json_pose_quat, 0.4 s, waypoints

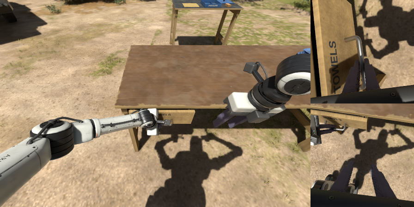R 406 -247 963, 21 9 -97, 3 -100 -8, 46. L 569 -28 693, 42 -28 -86, -90 -1 -44, 12. Base. Head 0 49. Camera 147 0 1365, 66 0 -75, 0 -100 0
{"right": {"position": [0.406, -0.247, 0.963], "rotation": [0.044, -0.993, -0.010, -0.106], "gripper": 0.046}, "left": {"position": [0.569, -0.028, 0.693], "rotation": [0.058, -0.662, 0.701, -0.257], "gripper": 0.012}, "base": [0.000, 0.000, 0.000], "head": [0.002, 0.850]}

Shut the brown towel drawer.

{"right": {"position": [0.407, -0.248, 0.962], "rotation": [0.044, -0.993, -0.010, -0.105]}, "left": {"position": [0.579, -0.028, 0.691], "rotation": [0.060, -0.661, 0.701, -0.260], "gripper": 0.008}}
